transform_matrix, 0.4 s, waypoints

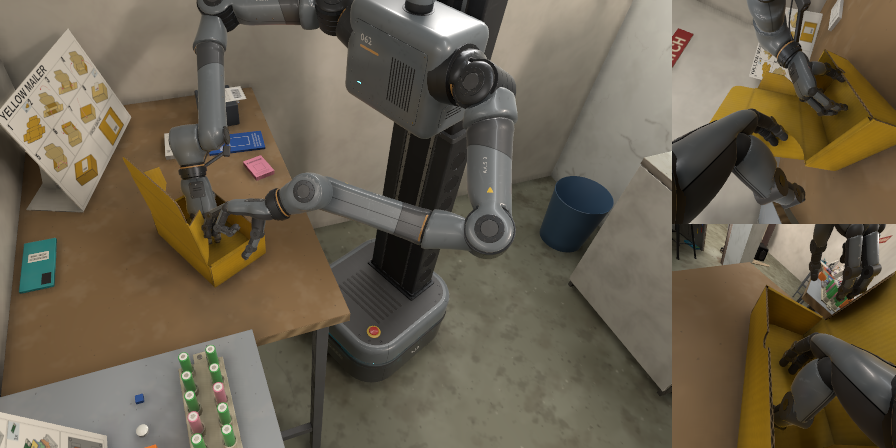R 540 -145 818, 1 0 -100, 41 91 1, 62, tips 18 6 123, 27 85 124, 6 83 124, -13 41 65. L 578 18 935, 58 0 -81, -35 91 -25, 72, tips 17 -3 123, 27 -90 124, 6 -93 125, -13 -41 67. Base. Camera 908 673 1743, -48 -49 -72, -75 66 5
right matrix: -0.911 0.413 0.008 0.540 0.413 0.911 0.004 -0.145 -0.006 0.007 -1.000 0.818; gripper: 0.062; thumb: 0.018 0.006 0.123; index: 0.027 0.085 0.124; middle: 0.006 0.083 0.124; ring: -0.013 0.041 0.065
left matrix: -0.735 -0.347 0.583 0.578 -0.425 0.905 0.002 0.018 -0.529 -0.246 -0.812 0.935; gripper: 0.072; thumb: 0.017 -0.003 0.123; index: 0.027 -0.090 0.124; middle: 0.006 -0.093 0.125; ring: -0.013 -0.041 0.067
base: 0.000 0.000 0.000

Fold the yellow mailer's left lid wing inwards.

right matrix: -0.912 0.409 0.004 0.537 0.409 0.912 0.018 -0.148 0.004 0.018 -1.000 0.803; gripper: 0.058; thumb: 0.017 0.010 0.123; index: 0.027 0.084 0.124; middle: 0.006 0.084 0.124
left matrix: -0.736 -0.133 0.664 0.575 -0.156 0.987 0.025 0.042 -0.659 -0.085 -0.748 0.948; gripper: 0.071; index: 0.028 -0.090 0.124; middle: 0.006 -0.091 0.124
